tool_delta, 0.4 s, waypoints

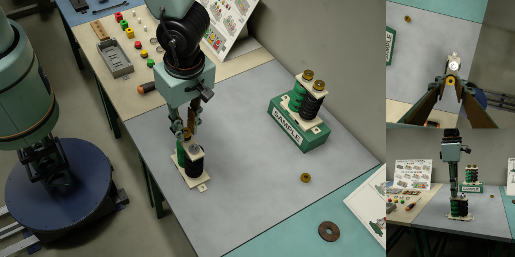R -17 787 576, 0 100 0, -83 0 -56, 29. Camera 970, 0 81 59, 100 0 0

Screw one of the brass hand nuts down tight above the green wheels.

R500500500500500576491
